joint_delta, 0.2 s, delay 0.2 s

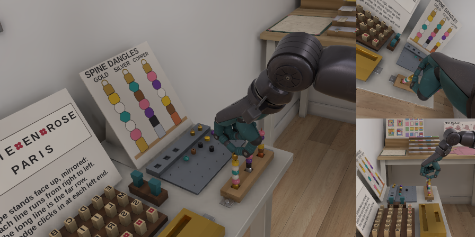R joints -31 98 50 -11 -67 22, 591 308 899, -7 0 -100, 98 19 -7, 0, tips 18 40 104, 20 53 103, 7 33 74, -8 29 67, -17 31 59. Torso joints 528. Base. Camera 186 635 1300, 76 -39 -51, -51 -85 -11

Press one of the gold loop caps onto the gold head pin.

R500492499499508502500t501503499i500497498m500500500r499500498l501500501 B500500500
